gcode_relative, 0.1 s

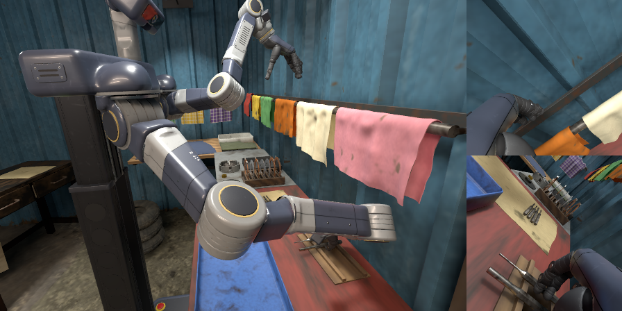R 548 -198 852, 11 27 -96, -9 96 26, 18, tips 15 30 124, 24 63 126, 6 63 125, -10 41 65, -22 39 59. L 522 115 1323, 0 0 -100, -100 0 0, 96, tips 15 12 123, 21 -106 124, 4 -106 125, -13 -107 122, -28 -104 102. Base. Camera 244 -713 1290, 9 95 -29, 99 -11 -5

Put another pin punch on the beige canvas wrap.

T1 G91 G1 X0.1 Y-0.1 Z-2.0 A0.0 B0.0 C0.0 S17.6
